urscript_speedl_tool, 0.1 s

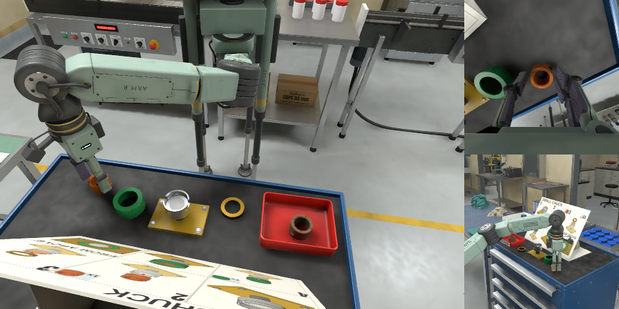R -283 469 386, 0 100 0, -74 0 68, 53. Base. Camera 504, 1 71 70, 100 -2 0

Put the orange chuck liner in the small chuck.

speedl(in_tool([0.000, 0.000, 0.000, 0.00, 0.00, 0.00]), a=5)
rq_move(185)
set_base([0.000, 0.000, 0.00])
